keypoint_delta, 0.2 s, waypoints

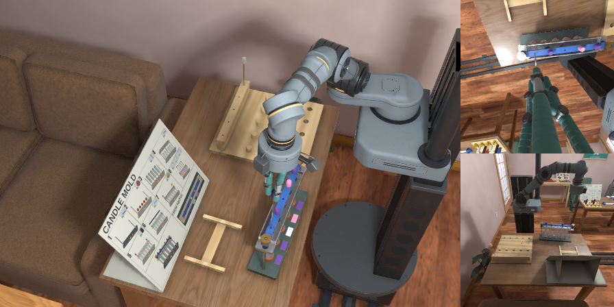R 104 1147 792, -1 100 -3, -25 3 97, 15. Base. Camera 1498, -1 78 62, 100 1 0

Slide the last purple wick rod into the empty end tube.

R500523500498500507502500493 B500500500
